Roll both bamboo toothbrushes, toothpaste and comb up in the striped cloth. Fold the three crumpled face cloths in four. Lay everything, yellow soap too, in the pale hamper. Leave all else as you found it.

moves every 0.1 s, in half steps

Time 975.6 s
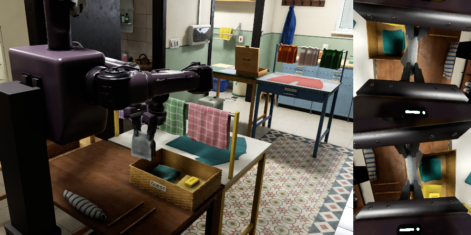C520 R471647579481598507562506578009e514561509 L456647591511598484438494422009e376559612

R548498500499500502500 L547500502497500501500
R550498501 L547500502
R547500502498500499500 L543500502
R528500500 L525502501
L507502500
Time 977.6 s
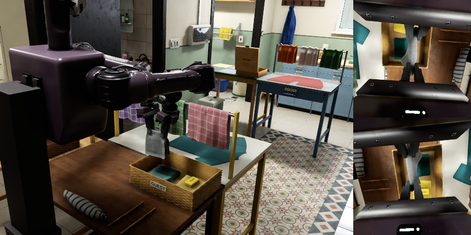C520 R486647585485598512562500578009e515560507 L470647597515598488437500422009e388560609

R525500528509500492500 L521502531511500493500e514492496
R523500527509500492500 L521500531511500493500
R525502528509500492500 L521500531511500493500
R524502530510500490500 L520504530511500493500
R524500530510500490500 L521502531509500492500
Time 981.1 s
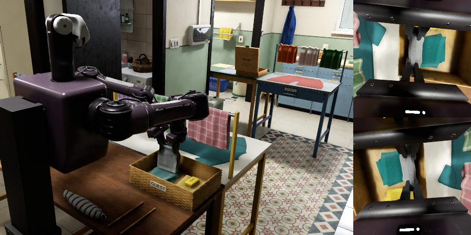C520 R500675603499596529561477576009e512586512 L484675615529596505439522424009e393585607

R508512509502500497500 L505512512504500498500
R506512506 L503514506
R502512501 L501514503
R501514498 L497514501
R499514497 L496514500
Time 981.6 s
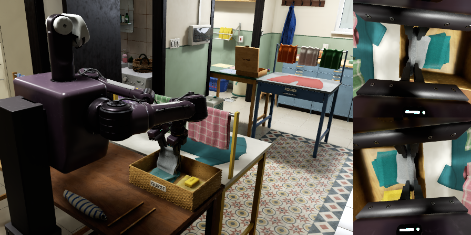C520 R501679605500595530560476576009e511588514 L486679617530595506440524424009e394587607

R499514497 L496514500
R498514496501502498500 L497514498
R495510493 L494512494
R491504488 L488506488
R488500484 L485500486
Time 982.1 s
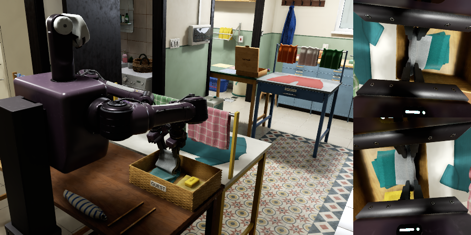C520 R500682603501595530561476576009e511589513 L484682615530595506440524424009e394589607

R487498483 L486498485
R487498483 L486500485
R488500484 L486502485
R490504485 L487504486
R490506485 L488506488
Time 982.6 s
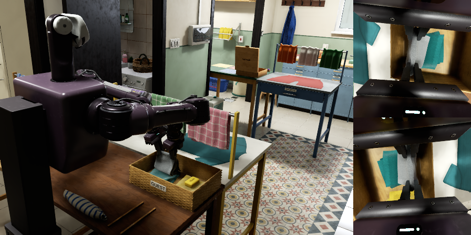C520 R497682599501595530561476576009e513590510 L482682612530595507440524424009e391589608

R490508485 L488508488
R489508487 L486510487
R491508488 L486510487
R491508488 L488508488
R494506490 L492506491
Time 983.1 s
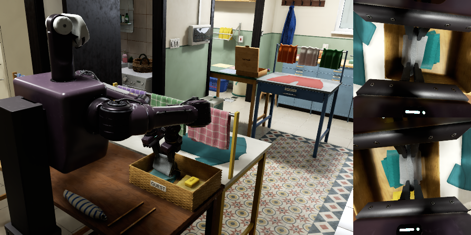C520 R494685596501595530561476576009e514591509 L479685608530595506440524424009e389591609

hold
hold
R499498497
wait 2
R502494501 L499496502
R506490506 L503490506
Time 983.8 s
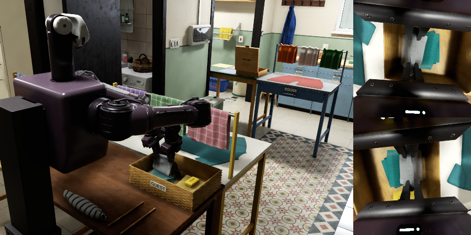C520 R494684596501595530561476576009e514591509 L479684608530595506440524424009e389591609

R508486507502498501500 L506486510
R508484509 L506486510
R508484509 L506486510
R507486508 L506486510
R508486509 L506486510503500499500
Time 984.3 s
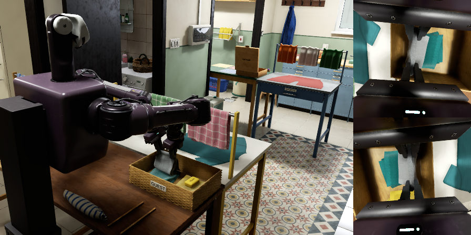C520 R496681599500595530560476576009e514590509 L481681611530595506440524424009e390589608

R509486508 L506486510
R508488509 L506488513e515490495
R510492510 L508492514
R512494512 L508496514
R512496512 L508498514
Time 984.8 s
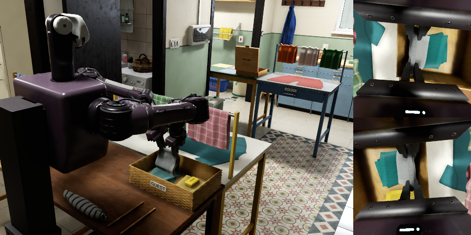C520 R499679602500595531560476576009e513589511 L484679615530595507440525424009e393587607

R512496512 L508498514
R512496512 L508496514
R508502507 L506502510
R503510502 L501510503
R501514498 L497514501
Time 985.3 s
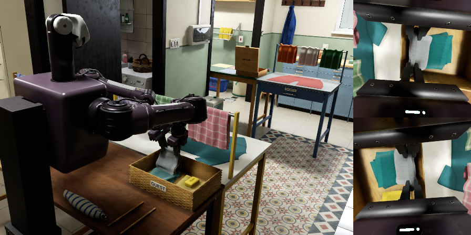C520 R501680605500595531560476576009e511589513 L486680618530595507440525424009e395588606

R501514498 L497514501
R501514498 L497516501
R499514497e492504509 L496516500
R497510494 L493510496
R491504488 L488506488
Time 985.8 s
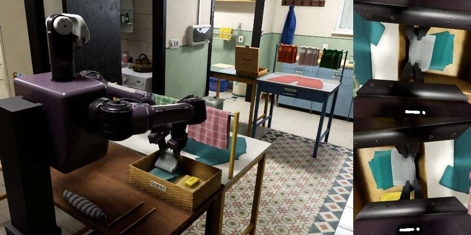C520 R501684605500595531560476576009e510591514 L486684617530595507440525424009e395590606

R488502484 L486502485
R489500482 L486500485
R488500481 L486500485
R488502484 L486502485
R488504484 L485504486
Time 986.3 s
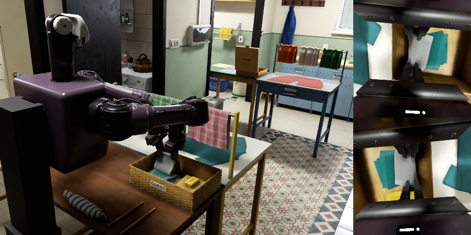C520 R498684601500595531560476576009e512591511 L483684613530595507440525424009e392590607

R488504484 L486506487
R490506485 L486508487
R492506486 L488508488
R492506486 L489506487
R490506485 L486506487
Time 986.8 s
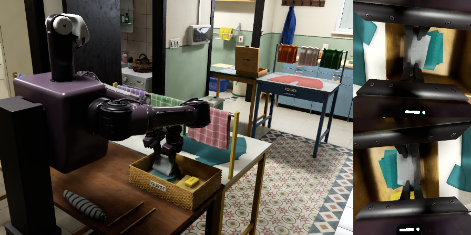C520 R495686598500595531560476576009e514592509 L480686610530595507440525424009e390591608

R493504489 L489504491
hold
hold
R497506494 L494506494
R493512489 L490512490
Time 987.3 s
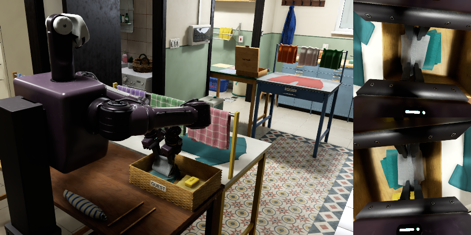C520 R494687596500595531560476576009e514592509 L479687609530595507440525424009e389592608

R492512486 L488512488
R492512486 L488512488
R492512486 L488512488e508500498
R492512486 L488514488499500502500e506504497
R494512487 L491512488e504506498
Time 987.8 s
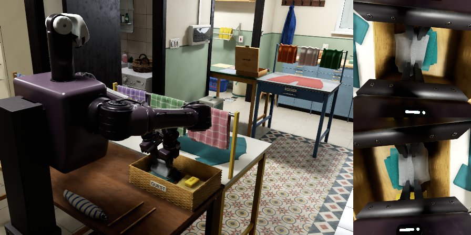C520 R492691593500595531560476576009e515594507 L477691606529595506439524424009e389593608

R493512489 L490514490e501508498
R492512486 L490512490
R491512488 L488512488
R491514488500500500500 L488512488
R493512489 L490514490499500502500
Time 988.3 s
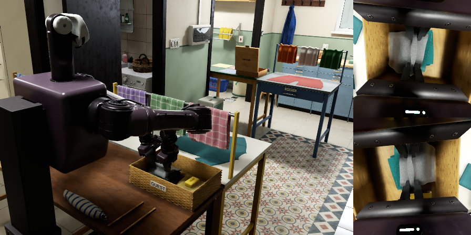C520 R490695591499595530560476576009e515596506 L475694603529595506439524424009e388595608

R493512489497500501500 L490514490
R494512487 L490512490
R491512488 L488512488
R491512488 L488512488499500502500
R491510488500500500500 L489510491
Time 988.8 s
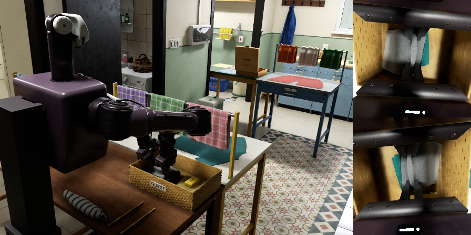C520 R488698588499596529560477576009e515598506 L473698600528596505439522424009e387597608

R494508487499500502500 L490510490499500502500
R494510487496500502500 L490510490499500502500
R491510488 L489508491498500503500
R491510488497500501500 L489508491
R492510486497500501500 L490508490496500502500
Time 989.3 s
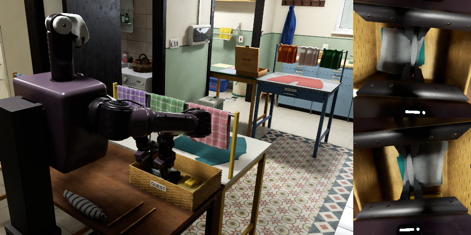C520 R486700586497596528561480577009e515600505 L471700598527596504439520423009e387598608

Re497500505 L492506493
hold
hold
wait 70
R496502491496502502500 L492502493498500503500
R492502486494502503500 L488502488497500505500
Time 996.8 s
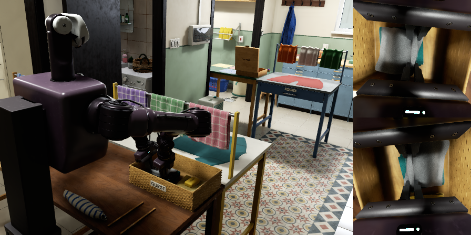C520 R485701585496596527561481577009e515599505 L470701597526596502439518423009e387599608

R492500486494500503500 L487502486497500505500
R490500485493500505500 L486502487495500504500
R490500485493500505500 L485500486494500506500
R492502486494500503500 L486502487494502506500
R494502490 L491502492
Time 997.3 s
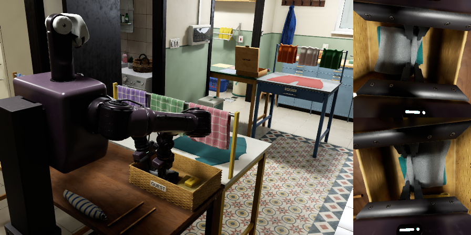C520 R483701582493597522562487577009e515599505 L468701594523597498438513423009e386599608

hold
R499500495497500501500
hold
hold
R500502496 L498498499500500500500
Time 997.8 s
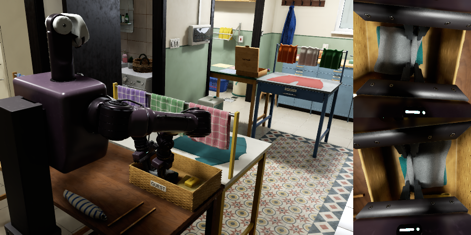C520 R483701582492597521562488578009e515599506 L467701594523597498438513423009e386599608

hold
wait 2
L495502497499500502500
R499502495497500501510 L493502496500500504510
L493502496500498504500
R499500495497500501507 L493502496498498503507
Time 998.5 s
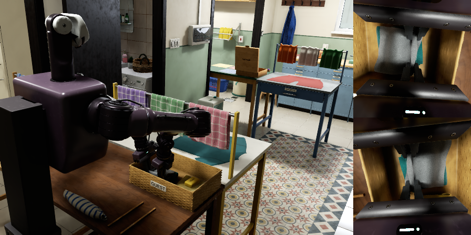C520 R482701581492598520562489578013e514599506 L467700594522598498438512422012e387599608

R499500495 L493500496
R497498498 L498498496499500502500
R496498495499500502500 L498498496499500502500
R496498495499500502507 L497498494499500502509
R496498495 L497496494
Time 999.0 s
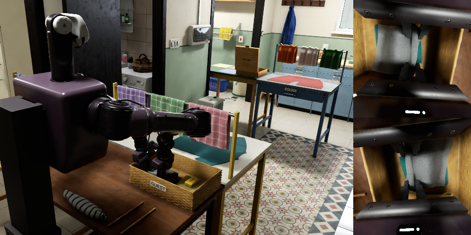C520 R482701581491598519562490578016e515599506 L466701593520598496438510422017e387599608

R494498494499500502514 L494496494497500501514
R497498494 L496498495
R496496495 L496498495
R496492495497500501500 L496494495499500502500
R496490495 L496488495
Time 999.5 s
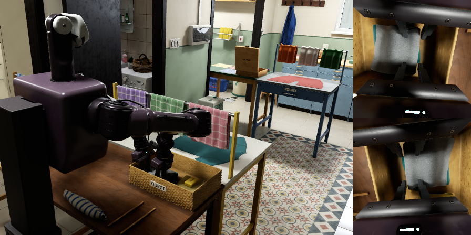C520 R481700579490598518562492578030e515599505 L465700592519598495438508422031e386598608

R494488494 L495486493
R495488493 L495488493499500502500
R495486493499500502500 L495488493
R494486494 L496486495
R498480496 L497480498
